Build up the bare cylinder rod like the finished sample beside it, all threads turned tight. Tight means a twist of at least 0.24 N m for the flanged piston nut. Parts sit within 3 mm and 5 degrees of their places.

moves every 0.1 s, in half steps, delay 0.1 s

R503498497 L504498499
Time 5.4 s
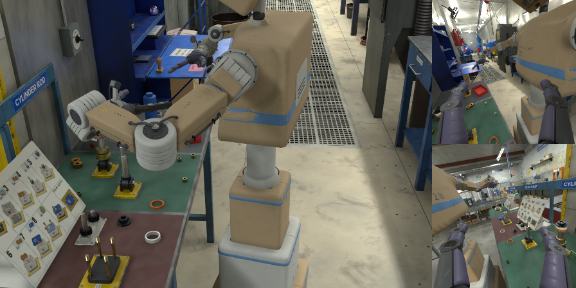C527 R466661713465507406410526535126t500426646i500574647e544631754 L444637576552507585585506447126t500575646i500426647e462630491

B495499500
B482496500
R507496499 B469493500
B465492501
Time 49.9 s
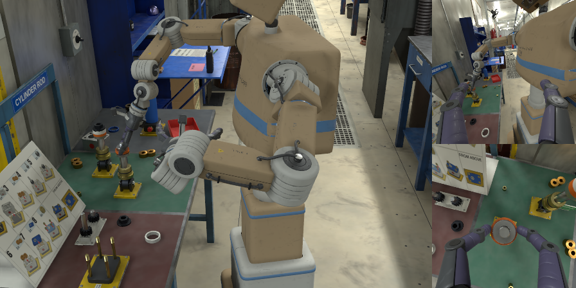C527 R408711644455589495489500599046t500468646i500531646e457621692 L478637522509507599599506491126t500575646i500426647e532630454

Rt500495500i500505500
Rt500493500i500507500
hold
Rt500497500
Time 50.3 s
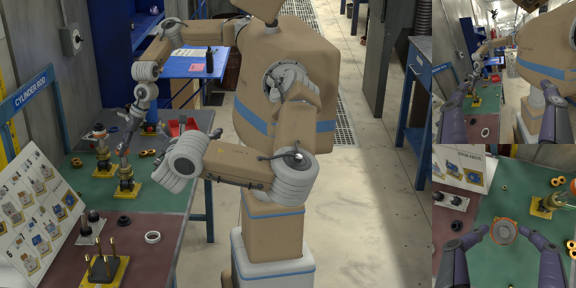C527 R408712644455589495489500599058t500462646i500536646e457621692 L478637522509507599599506491126t500575646i500426647e532630454

hold
R503498503
R501498504
hold
hold
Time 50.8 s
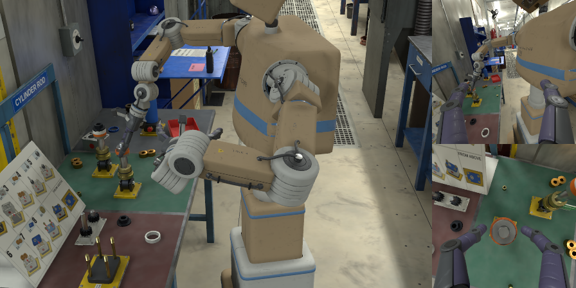C527 R407712644455589495489501599062t500461646i500539646e457621692 L478637522509507599599506491126t500575646i500426647e532630454

hold
R503470503
R504442502t500499500i500501500e499460501
R504424496
R508426488501498499500
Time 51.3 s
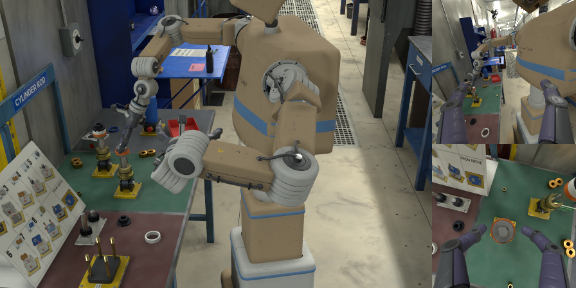C527 R408705644454589494489501599062t500460646i500539646e457615693 L478637522509507599599506491126t500575646i500426647e532631454

R514444471500492500500
R522472450501486501500
R531498428501480501500
R539512409500476503500
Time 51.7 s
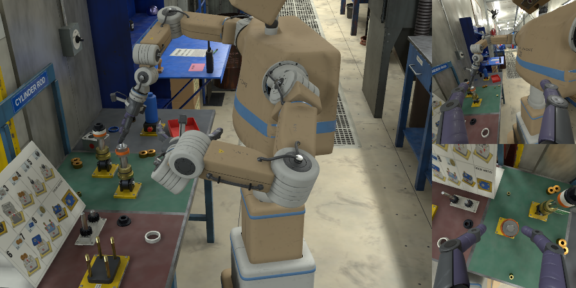C527 R411696636454589492482500598063t500460646i500539646e455611688 L478637522509507599599506491126t500575646i500426647e532631454

R543524403499474501500
R545530401499474501500
R543534403497474503500
R542538404498474504500
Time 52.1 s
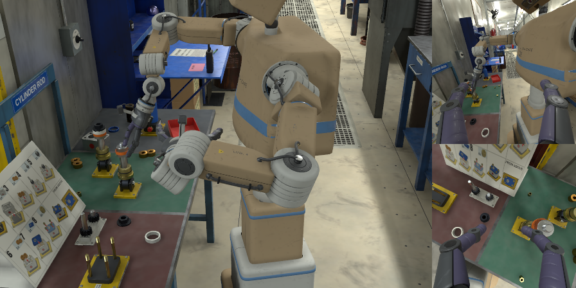C527 R420701616455588484465500594063t500460646i500539646e452616674 L478637522509507599599506491126t500575646i500426647e532631454

R542542404498474504500
R542544407499474501500
R539548409497476503500
R539554412497476503500
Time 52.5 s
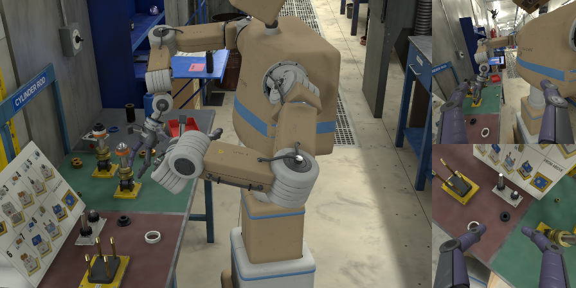C527 R427709598457587476450499587063t500460646i500539646e451622663 L478637522509507599599506491126t500575646i500426647e532631454

R537562419497478503500
R535572423497478503500
R528582436499482501500
R523588448499484501500
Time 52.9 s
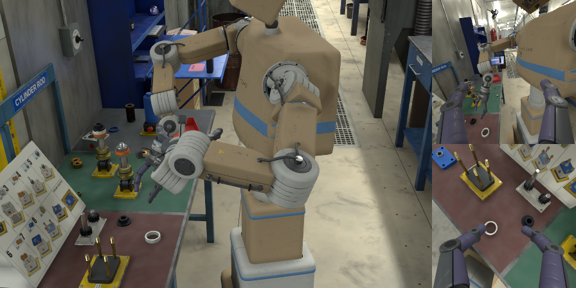C527 R436724578461586468436499577063t500460646i500539646e456636647 L478637522509507599599506491126t500575646i500426647e532631454

R515572469
R507552490
R504532502497498500500
R503518503
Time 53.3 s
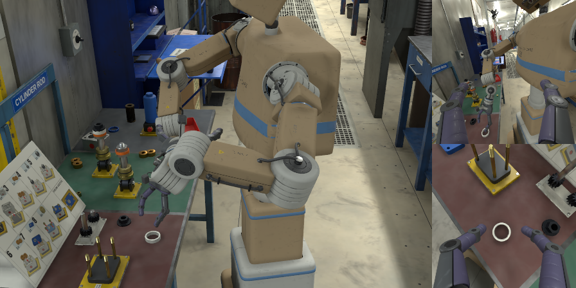C527 R438739572462586466432499573063t500460646i500539646e460644642 L478637522509507599599506491126t500575646i500426647e532631454

R501508504
R501502501
hold
hold
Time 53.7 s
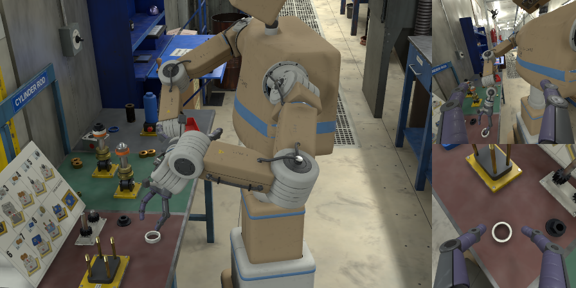C527 R438741572463586465431500573063t500460646i500539646e461645642 L478637522509507599599506491126t500575646i500426647e532631454

hold
R506522503
R510546502
R511556500
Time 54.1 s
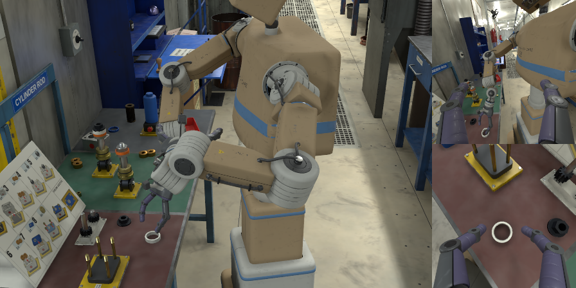C527 R439746572463586465431500573063t500460646i500539646e463648641 L478637522509507599599506491126t500575646i500426647e532631454

R507550502t500506500i500494500
R504536504t500512500i500488500
R503520503t500508500i500492500
R503508503i500494499
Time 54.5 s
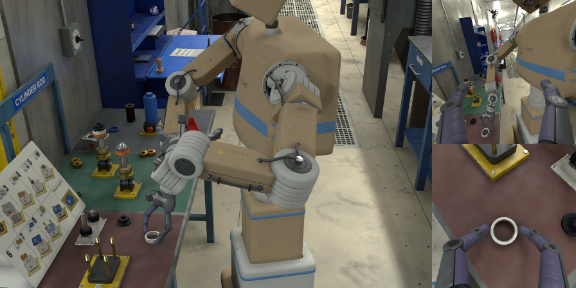C527 R440754572463586465431500573048t500468646i500532646e466653638 L478637522509507599599506491126t500575646i500426647e532631454

Rt500506498i500490498
Rt500509498i500486497
R503500503501500501500i500487498
hold
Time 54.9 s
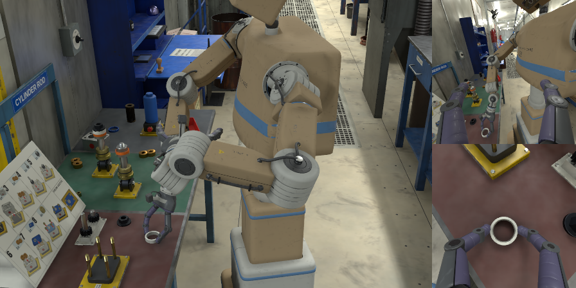C527 R440754572462586465431500573045t500469646i500530646e467654638 L478637522509507599599506491126t500575646i500426647e532631454

hold
R503474503i500487497
R503442503
R500408503
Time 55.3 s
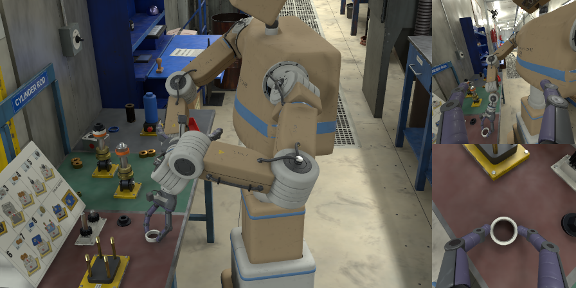C527 R440749572462586465431499573045t500469646i500530646e464651639 L478637522509507599599506491126t500575646i500426647e532631454

R500392506
R496390520500504500500
R493394537500510500500
R489410562501516499500
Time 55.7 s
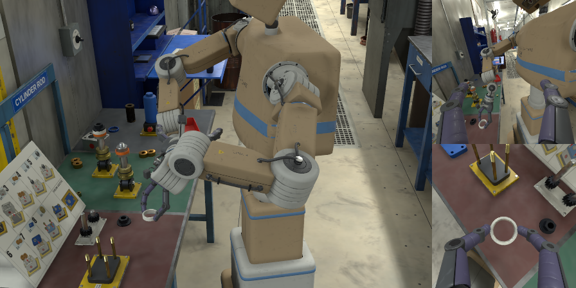C527 R439728575461585466434500575045t500469646i500530646e456637646 L478637522509507599599506491126t500575646i500426647e532631454

R483420581501520499500
R480432593500524500500
R478440602500526500500
R478448608500526500500
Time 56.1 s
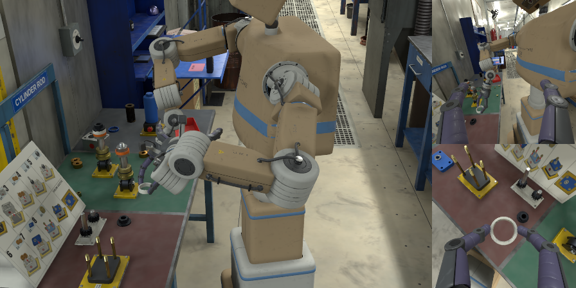C527 R434714593456586472446500584045t500469646i500530646e452627660 L478637522509507599599506491126t500575646i500426647e532631454

R476452607500528500500
R478456608501528499500
R478460608501528499500
R476462610500528500500
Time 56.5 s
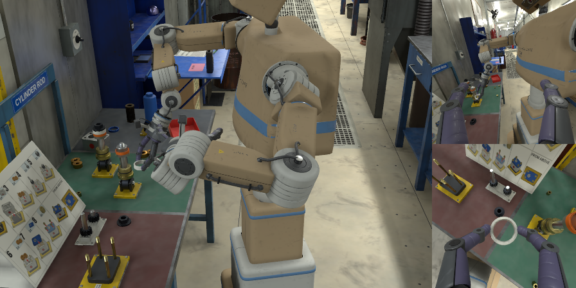C527 R429706612453586479460500592045t500469646i500530646e452622672 L478637522509507599599506491126t500575646i500426647e532631454

R477462611501528501500e517462571
R478462608503528500500
R478464602501526499500
R484474580500520500500
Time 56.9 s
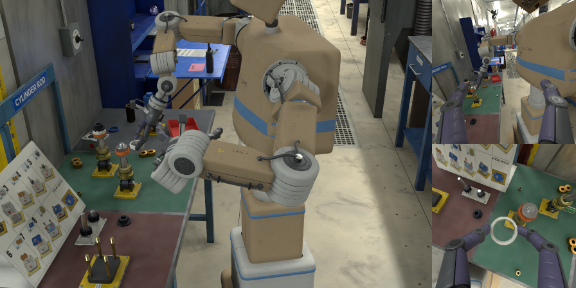C527 R424699634450586489479500598045t500469646i500530646e455614688 L478637522509507599599506491126t500575646i500426647e532631454

R489480556500514500500
R494486535500510500500
R496490523500506500500
hold
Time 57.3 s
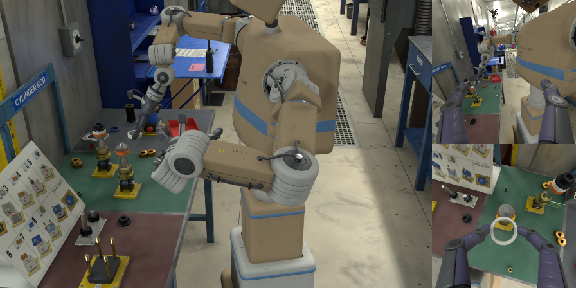C527 R421695645449586494489501599045t500469646i500530646e460611698 L478637522509507599599506491126t500575646i500426647e532631454

hold
R503498503
hold
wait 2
R480504499
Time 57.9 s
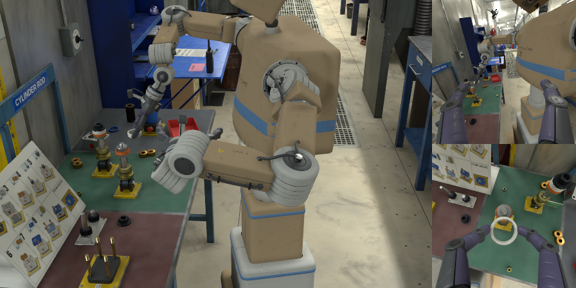C527 R421695646449586494489500599045t500469646i500530646e460611698 L478637522509507599599506491126t500575646i500426647e532631454

R456512497
R443518498
R446520498
R466522499
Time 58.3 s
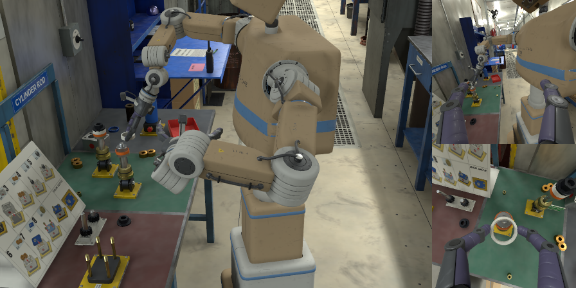C527 R412699645449586494489500599045t500469646i500530646e459615696 L478637522509507599599506491126t500575646i500426647e532631454

R484524501
R499526501
R501526501
R503526503
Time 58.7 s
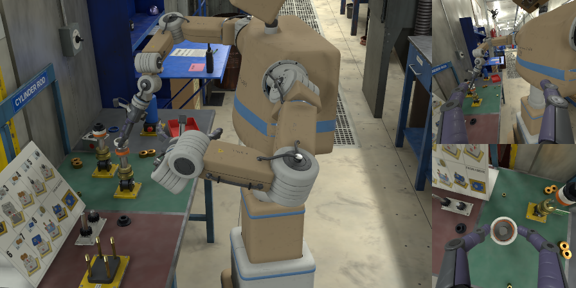C527 R408704644449586494489500599045t500469646i500530646e458618695 L478637522509507599599506491126t500575646i500426647e532631454

R503522503t500507499i500490498
R504516502t500502500i500497500
R501508501t500499500i500501500
R501504501t500497500i500503500
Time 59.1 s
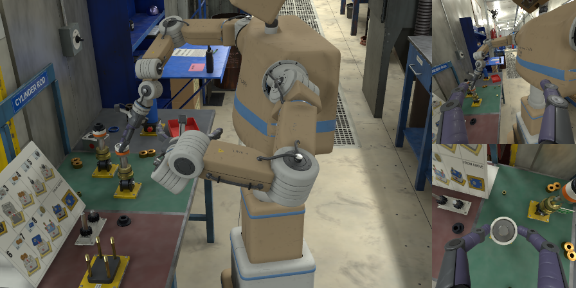C527 R408708644449586494489500599045t500468646i500530646e458621695 L478637522509507599599506491126t500575646i500426647e532631454

Rt500495500i500505500
Rt500493500i500508500
Rt500495500i500506500
hold
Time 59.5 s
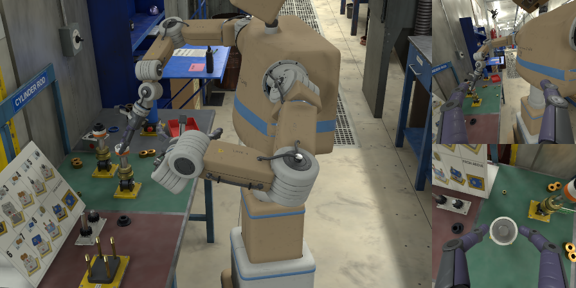C527 R408709644449586494489500599058t500462646i500537646e458621694 L478637522509507599599506491126t500575646i500426647e532631454

R503492503500502500500
R504472504500504497500
R504452507500504494500
R512450522499508487500
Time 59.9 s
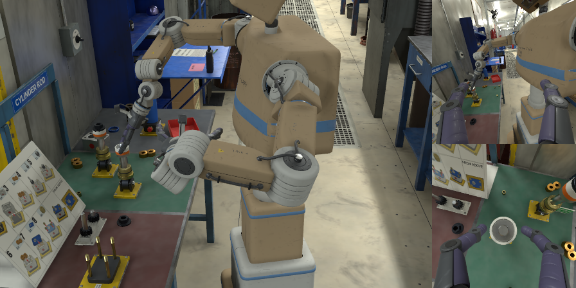C527 R408706644450586495490500600061t500461646i500539646e458618695 L478637522509507599599506491126t500575646i500426647e532631454

R521462538498514480500t500505500i500495500
R528472551497520473500e507470513
R532478561497522470500t500505500i500495500e511474517
R533482565497524467500t500503500i500496500e513478520
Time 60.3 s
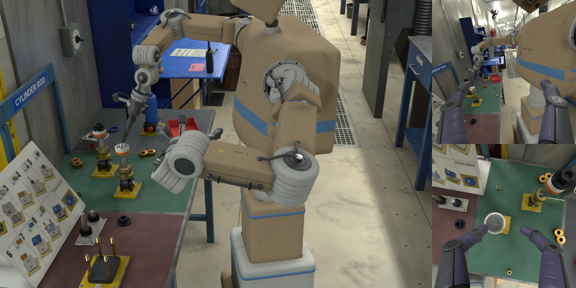C527 R412699652463593498501503600054t500465646i500535646e460612699 L478637522509507599599506491126t500575646i500426647e532630454

R533486565497524467500t500513497i500481496
R533486568497524467500t500505499i500492499
R533486565497524467500t500498501i500503501e509484513
R532488561497522470500i500509502e504478502
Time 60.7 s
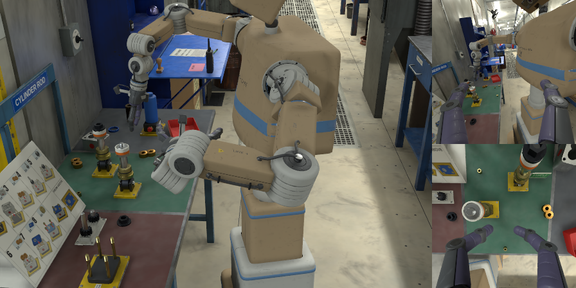C527 R419696666485599501519502598034t500473645i500524645e463609704 L478637522509507599599506491126t500575646i500426647e532630454

R526490552498518474500t500496501e503480500
R519494532499512484500e500488497
R508496512
hold
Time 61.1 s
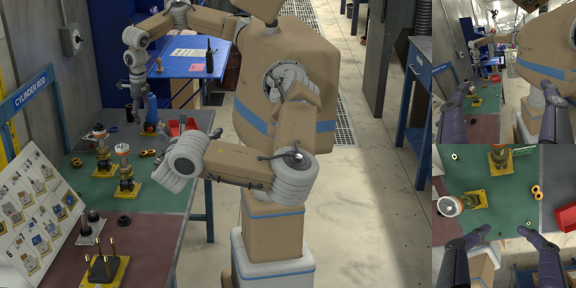C527 R424695675500600500530500595047t500468646i500532646e464606704 L478637522509507599599506491126t500575646i500426647e532631454

hold
hold
hold
B497501500
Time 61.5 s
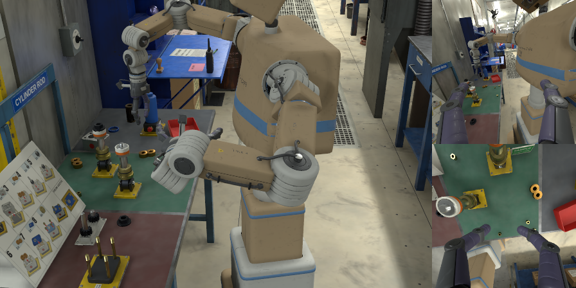C527 R423695675500600500530500595048t500468646i500532646e464606704 L478637522509507599599506491126t500575646i500426647e532631454

B490503500
B484504500
B487503500
B496506504
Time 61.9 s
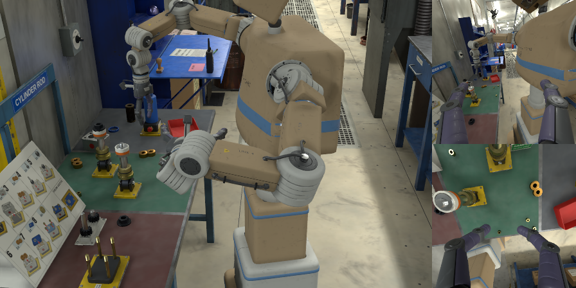C527 R429695674500600501530500595048t500468646i500532646e469606704 L483637521509507599599506491126t500575646i500426647e537630454

B504515513
B508529525
B511542536
B513552545
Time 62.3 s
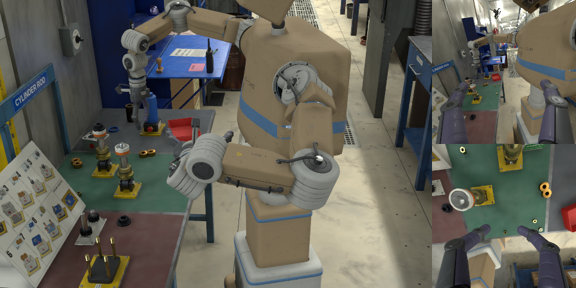C527 R421696657500600500524500597048t500468646i500532646e460606687 L485637508503507600600505497126t500575646i500426647e544630443

B514558550
B514559551
B514556549
B512547542
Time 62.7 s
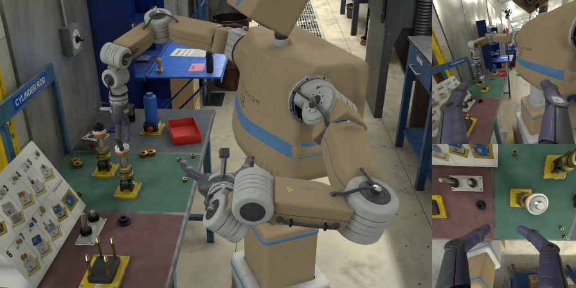C527 R413695613500600501509499600048t500468646i500532646e447606650 L498637474488507599599506511126t500575646i500426647e565631420

B509534530
B506522519
hold
hold
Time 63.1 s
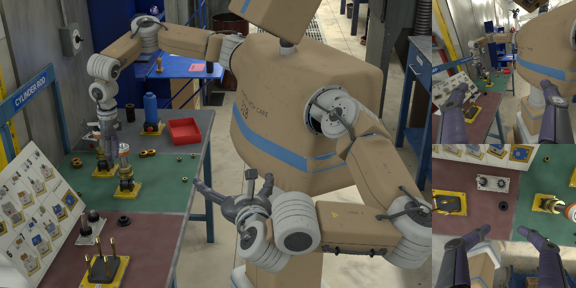C527 R411695594500600501503499600048t500468646i500532646e442606635 L504637461482507598598506517126t500575646i500426647e574631411

hold
hold
hold
hold
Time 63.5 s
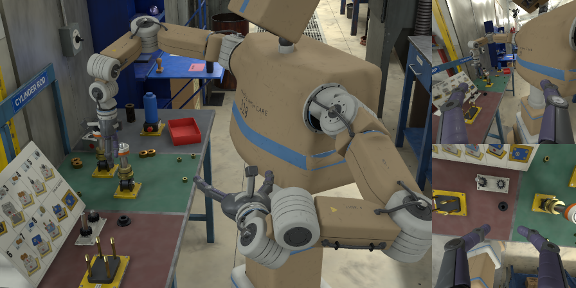C527 R411695595500600500503500600048t500468646i500532646e442606634 L504637463482507598598505517126t500575646i500426647e574631411

hold
hold
hold
R503522503500494500500
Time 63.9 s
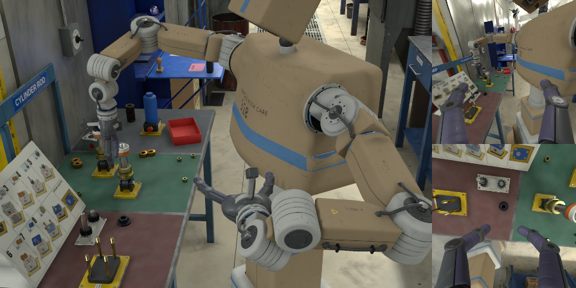C527 R411695595500600500503500600048t500468646i500532646e442606634 L504637462482507598598506517126t500575646i500426647e574631411

R503548500500488500500
R503574500500484500500
R503588500500480500500
R504600502499476501500
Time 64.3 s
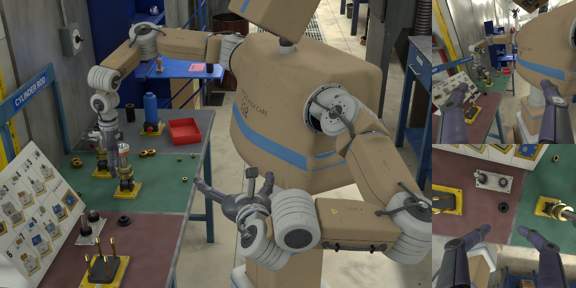C527 R411707595500600501495499600048t500468646i500532646e441610632 L504637462482507598598506517126t500575646i500426647e574631411

R503600503499476501500
R503598503499476501500
R504592502499478501500
R504572502499482501500
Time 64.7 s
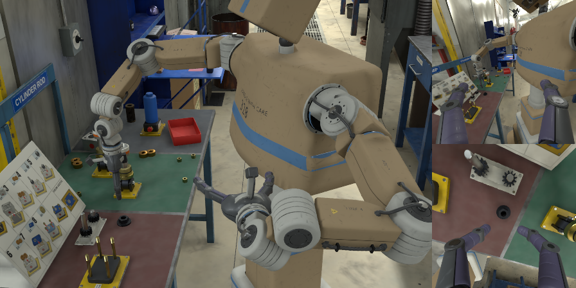C527 R411730595500600501476500597048t500468646i500532646e440625626 L504637462482507598598506517126t500575646i500426647e574631411

R503548500499488501500
R501528501499494501500
R501512501499496501500
R503504503
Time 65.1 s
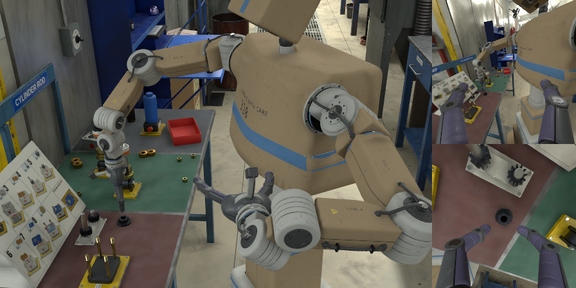C527 R411738595500600500470500595048t500468646i500532646e440630624 L504637462482507598598506517126t500575646i500426647e574631411

R501502501
hold
hold
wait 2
R504522502
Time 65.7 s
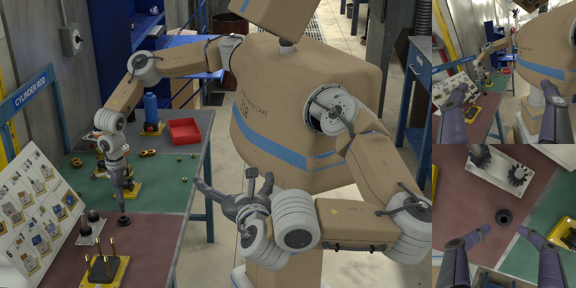C527 R411738595500600500470500595048t500468646i500532646e440630624 L504637462482507598598506517126t500575646i500426647e574631411

R504546502
R504556502
R501550501t500506500i500494500
R501536501t500512500i500488500
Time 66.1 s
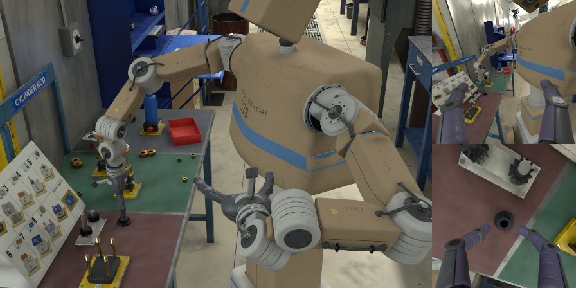C527 R412746595500600500470500595048t500468646i500532646e441636620 L504637462482507598598506517126t500575646i500426647e574631411

R503522503t500512500i500488500
R503508503t500502500i500498500
Rt500509497i500487496
Rt500521491i500471487
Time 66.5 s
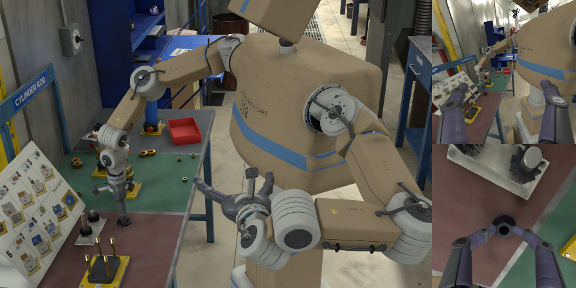C527 R412752595500600500470500595028t500478646i500522647e442641617 L504637462482507598598506517126t500575646i500426647e574631411

Rt500531484i500457475
Rt500531484i500457474
Rt500531484i500457474
hold
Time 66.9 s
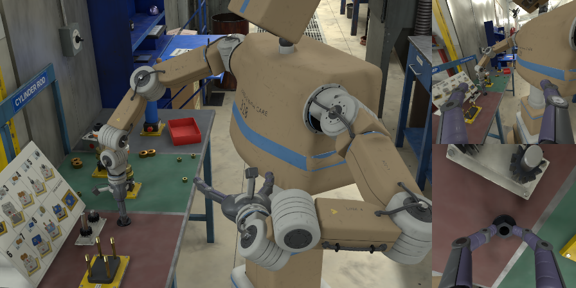C527 R412752595500600500470500595023t500481645i500520646e442641617 L504637462482507598598506517126t500575646i500426647e574631411

R503496500
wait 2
R501496501
hold
R501480501
R501454501
R503426503
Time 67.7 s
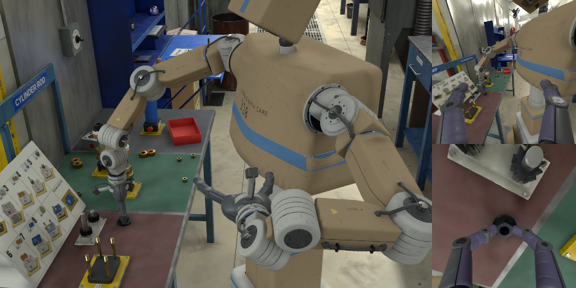C527 R412751594500600500470500595023t500481645i500520646e442640618 L504637462482507598598506517126t500575646i500426647e574631411

R503400503
R502390511
R502386526501504499500
R505396547501506499500
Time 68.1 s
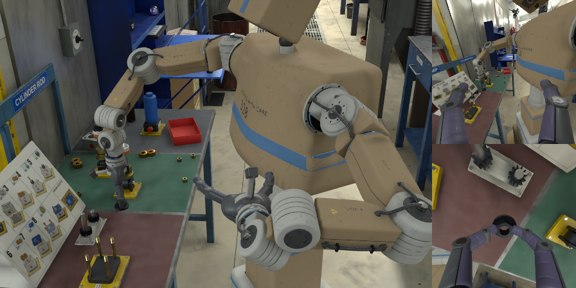C527 R412730596499600500470500595023t500481645i500520646e440623629 L504637462482507598598506517126t500575646i500426647e574631411

R509408565500508497500
R511418582500510497500e527446570
R512424592500512497500
R512432595501514499500
